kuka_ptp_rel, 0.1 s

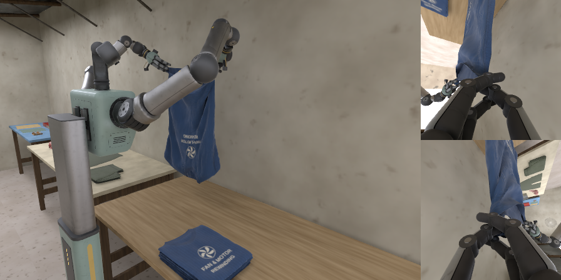R joints 150 57 -109 88 -56 50 4, 563 -224 840, 42 73 -54, -87 50 0, 0, tips 0 12 138, 23 -14 138, 0 21 152, -23 -14 139. L joints 135 56 -87 84 -70 44 -3, 569 211 842, 41 -75 -52, 88 48 1, 0, tips 0 -13 137, 23 14 138, 0 -19 152, -23 15 138. Torso joints 927. Base. Camera -465 -1175 804, 70 67 -24, 70 -72 1

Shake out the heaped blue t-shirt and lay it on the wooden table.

R: PTP_REL {A1 -0.44, A2 -0.19, A3 0.14, A4 -0.34, A5 0.36, A6 -0.49, A7 0.34}
L: PTP_REL {A1 -0.29, A2 -0.17, A3 -0.01, A4 -0.26, A5 0.39, A6 -0.60, A7 0.13}
L: GRIP(0.3)
